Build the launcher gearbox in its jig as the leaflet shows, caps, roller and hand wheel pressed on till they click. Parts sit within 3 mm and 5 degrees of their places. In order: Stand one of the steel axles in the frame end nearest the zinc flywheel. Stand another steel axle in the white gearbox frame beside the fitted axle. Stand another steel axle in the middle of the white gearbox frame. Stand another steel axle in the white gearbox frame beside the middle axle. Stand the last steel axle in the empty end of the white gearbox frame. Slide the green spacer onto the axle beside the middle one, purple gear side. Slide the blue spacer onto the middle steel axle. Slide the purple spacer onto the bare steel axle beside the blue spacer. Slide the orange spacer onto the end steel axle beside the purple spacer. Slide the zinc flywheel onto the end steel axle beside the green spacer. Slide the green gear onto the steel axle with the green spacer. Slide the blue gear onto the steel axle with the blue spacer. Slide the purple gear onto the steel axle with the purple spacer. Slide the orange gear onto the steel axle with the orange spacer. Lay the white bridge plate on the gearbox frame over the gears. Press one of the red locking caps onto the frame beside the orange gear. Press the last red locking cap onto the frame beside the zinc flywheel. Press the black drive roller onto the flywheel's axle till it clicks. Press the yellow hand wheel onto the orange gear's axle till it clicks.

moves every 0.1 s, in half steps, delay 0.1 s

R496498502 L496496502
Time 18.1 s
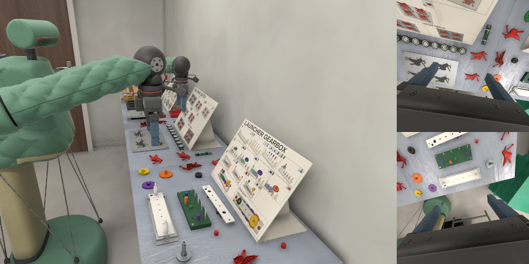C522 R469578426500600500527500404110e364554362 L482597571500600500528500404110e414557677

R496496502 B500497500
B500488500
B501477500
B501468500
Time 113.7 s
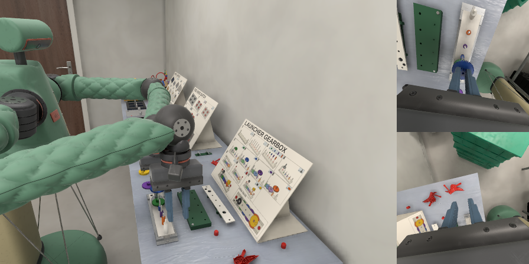C522 R493603367505598483405500470025e376570325 L471630434500600500405500470012e445570559

L508516479
L502502495
L499496503
hold
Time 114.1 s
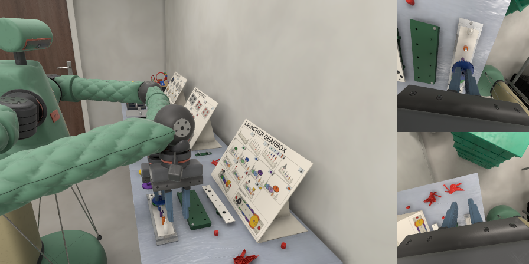C522 R493603367505598483405500470025e377570325 L473634427500600500405500470012e444572551

hold
hold
hold
L496494502
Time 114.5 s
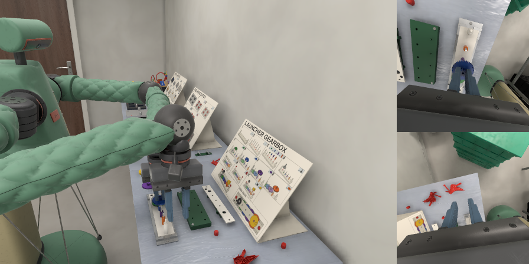C522 R493603367505598483405500470025e376570325 L473634427500600500405500470012e444572551

hold
hold
hold
L496496515
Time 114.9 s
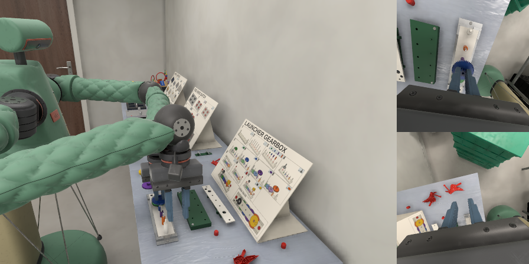C522 R493603367505598483405500470025e376570325 L473634427500600500405500470012e444572551

L494494529
L493502536
L492512530
L492512517
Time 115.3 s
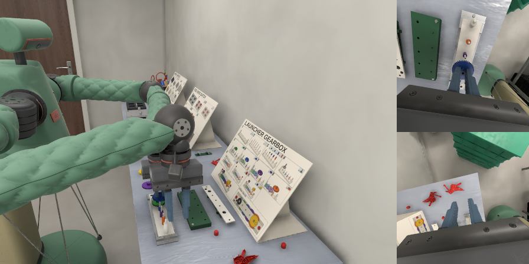C522 R493603368505598483405500470025e377570325 L472635433500600500405500470012e445572556

L496504506
hold
hold
L497498503
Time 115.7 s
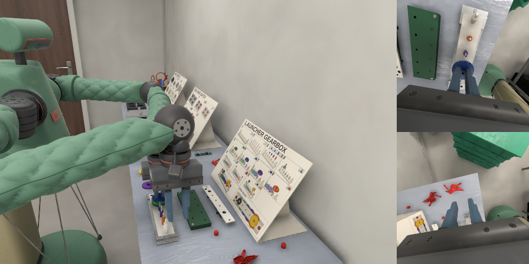C522 R493603367505598483405500470025e376570325 L472636434500600500405500470012e445573558

L498502505
L497512503
L496516502
L496512500
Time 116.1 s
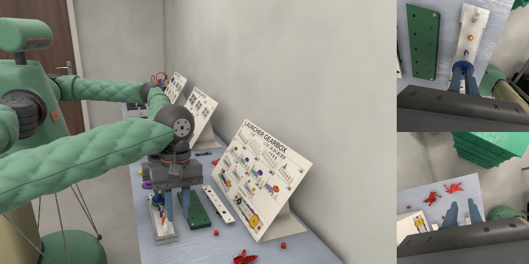C522 R493603368505598483405500470025e376570325 L472638434500600500405500470012e445574558

hold
hold
hold
L499516503
L499534503e498524481
